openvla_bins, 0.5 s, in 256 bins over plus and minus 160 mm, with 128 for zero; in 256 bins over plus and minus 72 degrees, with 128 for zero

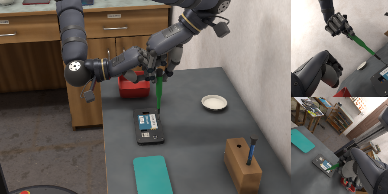R 38 -46 917, -8 80 59, -97 8 -24, 0, tips 13 38 124, 15 63 125, 7 45 62, -10 43 56, -22 42 51. L 37 -62 1043, 86 32 40, -50 67 54, 0, tips 21 -44 81, 17 -48 124, 6 -44 74, -10 -40 66, -23 -38 60. Base. Camera 1489, -1 -83 -56

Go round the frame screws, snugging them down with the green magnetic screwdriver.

129 131 130 128 136 134 0 128 128 128 128 128 128 128 128 128 128 128 128 128 128 128 128 128 128 128 128 128 0 128 128 128 128 128 128 128 128 128 128 128 128 128 128 128 128 128 128
